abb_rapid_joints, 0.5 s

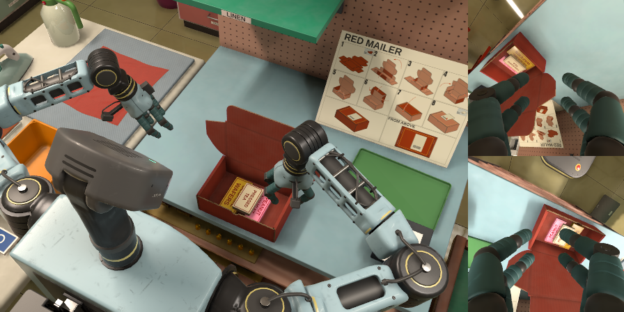R joints 79 50 -71 118 89 -94 -48, 423 -136 1066, 5 14 -99, -42 90 10, 33, tips 19 -25 131, 19 25 131, -19 25 131, -19 -24 131. L joints 84 75 -75 119 96 -75 -83, 462 235 1093, 26 -31 -92, 62 78 -9, 41, tips 19 28 132, 19 -29 131, -19 -31 132, -19 29 132. Torso joints 761. Base. Camera -164 -336 2011, 53 30 -79, 46 -89 -3
T_ROB_R: MoveAbsJ [79.1,50.1,-71.5,118.0,88.7,-93.6,-48.0], vmax, fine, tool0;
T_ROB_R: g_MoveTo 33.3;
T_ROB_R: Set_thumb [18.6,-24.8,130.9];
T_ROB_R: Set_index [18.6,24.7,131.1];
T_ROB_R: Set_middle [-18.6,24.8,130.5];
T_ROB_R: Set_ring [-18.6,-24.0,131.1];
T_ROB_L: MoveAbsJ [84.4,74.7,-75.1,119.3,95.7,-75.3,-82.7], vmax, fine, tool0;
T_ROB_L: g_MoveTo 40.9;
T_ROB_L: Set_thumb [18.5,28.0,131.6];
T_ROB_L: Set_index [18.6,-29.1,131.3];
T_ROB_L: Set_middle [-18.6,-30.9,131.8];
T_ROB_L: Set_ring [-18.6,29.0,131.6];
Set_torso [761.1];
Set_base [0.0,0.0,0.0];

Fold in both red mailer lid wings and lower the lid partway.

T_ROB_R: MoveAbsJ [77.6,51.7,-68.9,106.1,91.0,-90.5,-84.6], vmax, fine, tool0;
T_ROB_R: g_MoveTo 34.2;
T_ROB_R: Set_thumb [18.6,-25.1,131.0];
T_ROB_R: Set_index [18.6,25.4,130.9];
T_ROB_R: Set_middle [-18.6,25.5,130.6];
T_ROB_R: Set_ring [-18.6,-24.7,130.9];
T_ROB_L: MoveAbsJ [79.2,62.6,-74.7,102.3,103.3,-71.3,-114.6], vmax, fine, tool0;
T_ROB_L: g_MoveTo 32.3;
T_ROB_L: Set_thumb [18.5,24.6,131.4];
T_ROB_L: Set_index [18.6,-25.4,131.2];
T_ROB_L: Set_middle [-18.6,-25.0,131.4];
T_ROB_L: Set_ring [-18.6,25.3,131.5];
Set_base [0.2,-0.3,0.0];
